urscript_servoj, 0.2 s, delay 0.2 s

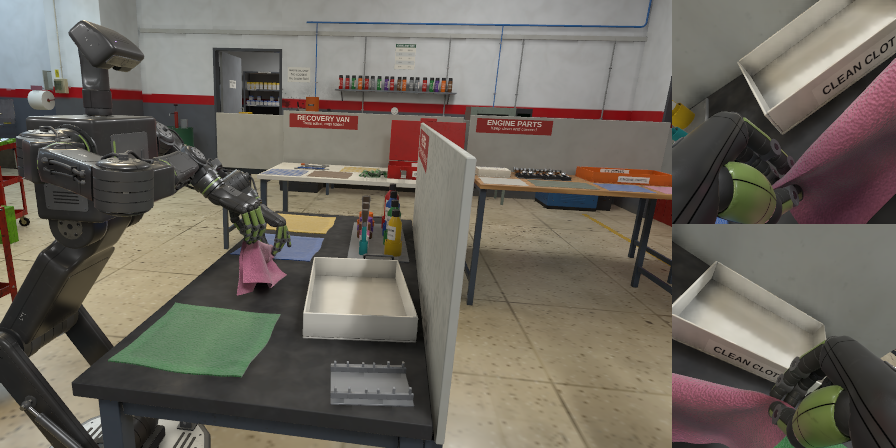R joints 86 35 -90 132 -140 95 -80, 430 -66 164, 16 8 -98, 99 -6 16, 0, tips 17 44 122, 22 59 125, 4 59 124, -12 54 121, -27 56 109. L joints 43 45 -60 129 24 -82 71, 437 119 70, 8 -15 -99, -100 3 -9, 0, tips 17 -37 124, 23 -52 126, 2 -49 126, -12 -47 122, -28 -86 110. Torso joints 437. Base. Camera 755 -1086 481, -11 96 -25, 99 12 4
servoj([1.4993, 0.6039, -1.5655, 2.3108, -2.4485, 1.6522, -1.3960]) # right
rq_move(255) # right
set_thumb([0.017, 0.044, 0.122]) # right
set_index([0.022, 0.059, 0.125]) # right
set_middle([0.004, 0.059, 0.124]) # right
set_ring([-0.012, 0.054, 0.121]) # right
set_little([-0.027, 0.056, 0.109]) # right
servoj([0.7493, 0.7843, -1.0448, 2.2536, 0.4250, -1.4254, 1.2350]) # left
rq_move(255) # left
set_thumb([0.017, -0.037, 0.124]) # left
set_index([0.023, -0.052, 0.126]) # left
set_middle([0.002, -0.049, 0.126]) # left
set_ring([-0.012, -0.047, 0.122]) # left
set_little([-0.028, -0.086, 0.110]) # left
set_torso([0.437])
set_base([0.000, 0.000, 0.0000])

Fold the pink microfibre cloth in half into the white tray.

set_thumb([0.019, 0.065, 0.110]) # right
set_index([0.020, 0.043, 0.119]) # right
set_middle([0.005, 0.053, 0.121]) # right
servoj([0.8141, 0.8300, -1.0209, 2.3091, 0.4911, -1.4667, 1.2226]) # left
set_thumb([0.019, -0.068, 0.109]) # left
set_index([0.019, -0.034, 0.117]) # left
set_middle([0.005, -0.040, 0.120]) # left
set_base([0.000, 0.000, 0.0001])
